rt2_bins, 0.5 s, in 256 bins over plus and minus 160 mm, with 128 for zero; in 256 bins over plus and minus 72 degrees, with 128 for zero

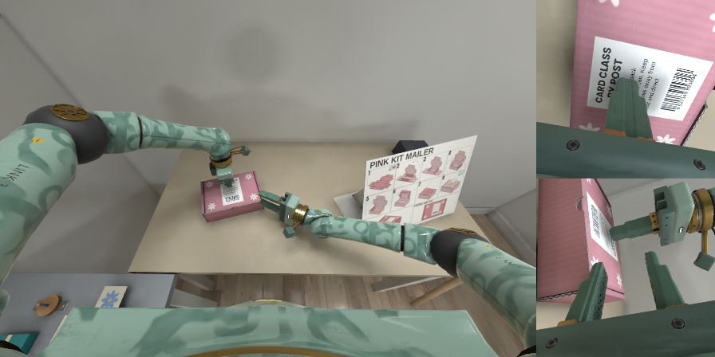R 447 20 111, 47 88 -5, 6 2 100, 40. L 527 153 87, 0 0 -100, -96 -26 0, 0. Base. Head 0 52. Camera 120 0 636, 62 0 -79, 1 -100 0

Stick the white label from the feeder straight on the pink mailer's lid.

0 128 128 128 128 128 128 163 108 123 128 128 128 128 255 128 128 128 128 128
